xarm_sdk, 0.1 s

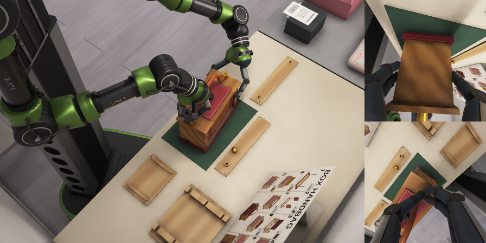R 391 -17 979, -1 0 -100, -93 -36 1, 0, tips 0 -9 145, 12 7 145, -12 6 145. L 453 179 872, -26 -77 -59, 95 -33 0, 94, tips 0 56 145, 12 -55 147, -12 -55 147. Base. Camera 551 -637 2039, -15 48 -86, 97 24 -4
right.set_servo_cartesian([390.6, -17.3, 979.0, 179.5, -0.1, -68.6])
right.set_gripper_position(0)
right.move_thumb(0.0, -9.2, 145.4)
right.move_index(11.5, 6.5, 145.5)
right.move_middle(-11.5, 6.2, 145.2)
left.set_servo_cartesian([453.2, 178.9, 871.8, 179.8, 54.0, 70.9])
left.set_gripper_position(636)
left.move_thumb(0.0, 56.3, 145.1)
left.move_index(11.5, -55.1, 146.7)
left.move_middle(-11.5, -55.1, 146.8)
base.move(0.0, 0.0, 0.0)

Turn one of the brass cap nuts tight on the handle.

right.set_servo_cartesian([390.4, -18.8, 975.6, 180.0, -0.2, -95.1])
right.move_thumb(0.0, -9.1, 145.4)
right.move_index(11.5, 7.0, 145.4)
right.move_middle(-11.5, 6.6, 145.6)
left.set_servo_cartesian([453.4, 179.3, 871.9, 179.7, 54.0, 70.8])
left.set_gripper_position(540)
left.move_thumb(0.0, 51.3, 146.1)
left.move_index(11.5, -51.1, 147.7)
left.move_middle(-11.5, -51.1, 147.8)
base.move(-0.1, -0.2, 0.0)
